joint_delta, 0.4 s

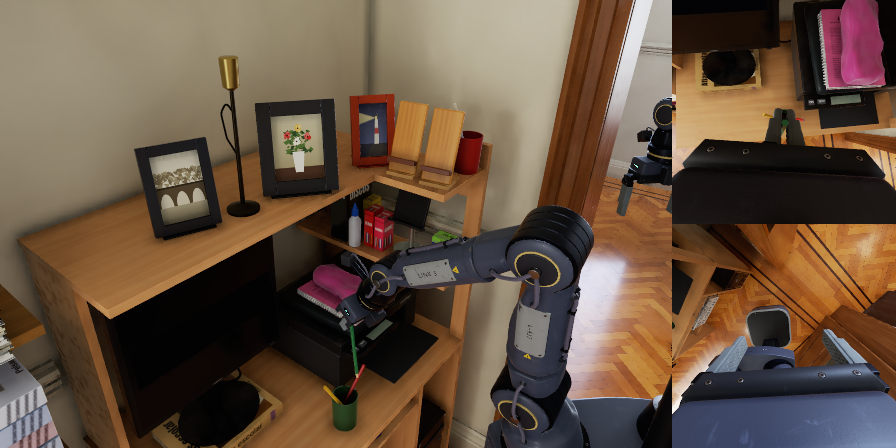R joints -12 12 10 73 -21 102 19, 420 -201 505, 0 0 -100, 0 -100 0, 110. L joints 45 -14 -1 122 -15 25 -5, 305 500 321, 43 33 -84, 58 -81 -2, 6. Torso joints 547. Camera -558 597 1034, 88 -7 -48, -9 -100 -1

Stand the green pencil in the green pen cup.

L501510490498502493492494
